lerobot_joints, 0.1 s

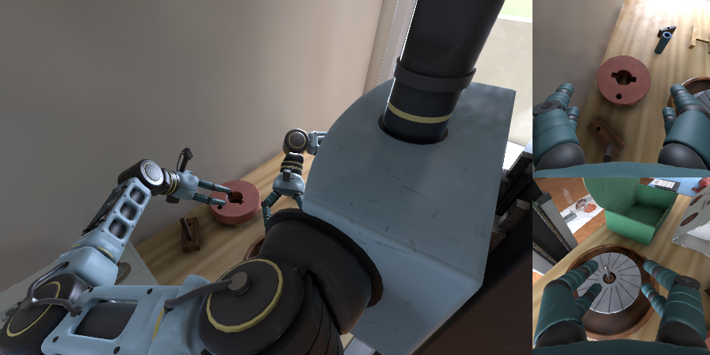R joints -3 45 -26 120 91 -79 11, 265 -78 160, -32 76 -57, 92 39 0, 59, tips 19 -38 131, 19 37 131, -19 37 131, -19 -37 131. L joints 63 29 -80 84 98 -48 45, 505 -42 190, 4 -70 -71, -100 -6 1, 112, tips 19 71 128, 19 -70 129, -19 -70 128, -19 69 129. Torso joints 770. Base. Camera 23 297 737, 45 -58 -68, -81 -59 -3
{"right_j1.pos": -3.0, "right_j2.pos": 44.7, "right_j3.pos": -25.8, "right_j4.pos": 120.2, "right_j5.pos": 91.2, "right_j6.pos": -79.1, "right_j7.pos": 11.2, "right_grip.pos": 53, "right_thumb_x.pos": 18.6, "right_thumb_y.pos": -38.1, "right_thumb_z.pos": 131.4, "right_index_x.pos": 18.6, "right_index_y.pos": 37.3, "right_index_z.pos": 131.4, "right_middle_x.pos": -18.6, "right_middle_y.pos": 37.3, "right_middle_z.pos": 131.4, "right_ring_x.pos": -18.6, "right_ring_y.pos": -37.1, "right_ring_z.pos": 131.4, "left_j1.pos": 63.2, "left_j2.pos": 28.8, "left_j3.pos": -80.1, "left_j4.pos": 84.2, "left_j5.pos": 97.5, "left_j6.pos": -48.3, "left_j7.pos": 45.2, "left_grip.pos": 100, "left_thumb_x.pos": 18.6, "left_thumb_y.pos": 71.4, "left_thumb_z.pos": 127.5, "left_index_x.pos": 18.6, "left_index_y.pos": -69.9, "left_index_z.pos": 128.5, "left_middle_x.pos": -18.6, "left_middle_y.pos": -69.8, "left_middle_z.pos": 128.4, "left_ring_x.pos": -18.6, "left_ring_y.pos": 69.4, "left_ring_z.pos": 128.9, "t1.pos": 769.6, "forward.pos": 0.0, "left.pos": 0.0, "turn_left.pos": 0.0}

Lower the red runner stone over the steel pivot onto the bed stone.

{"right_j1.pos": -0.2, "right_j2.pos": 44.4, "right_j3.pos": -23.7, "right_j4.pos": 114.1, "right_j5.pos": 92.8, "right_j6.pos": -79.5, "right_j7.pos": 9.5, "right_grip.pos": 64, "right_thumb_x.pos": 18.6, "right_thumb_y.pos": -45.4, "right_thumb_z.pos": 131.5, "right_index_x.pos": 18.6, "right_index_y.pos": 45.5, "right_index_z.pos": 131.5, "right_middle_x.pos": -18.6, "right_middle_y.pos": 45.6, "right_middle_z.pos": 131.4, "right_ring_x.pos": -18.6, "right_ring_y.pos": -45.3, "right_ring_z.pos": 131.4, "left_j1.pos": 58.9, "left_j2.pos": 20.5, "left_j3.pos": -81.0, "left_j4.pos": 73.7, "left_j5.pos": 96.5, "left_j6.pos": -45.3, "left_j7.pos": 39.1, "left_grip.pos": 100, "left_thumb_x.pos": 18.6, "left_thumb_y.pos": 73.2, "left_thumb_z.pos": 126.6, "left_index_x.pos": 18.6, "left_index_y.pos": -74.2, "left_index_z.pos": 126.6, "left_middle_x.pos": -18.6, "left_middle_y.pos": -74.1, "left_middle_z.pos": 126.5, "left_ring_x.pos": -18.6, "left_ring_y.pos": 73.7, "left_ring_z.pos": 126.9, "t1.pos": 769.6, "forward.pos": 0.0, "left.pos": 0.1, "turn_left.pos": 0.0}
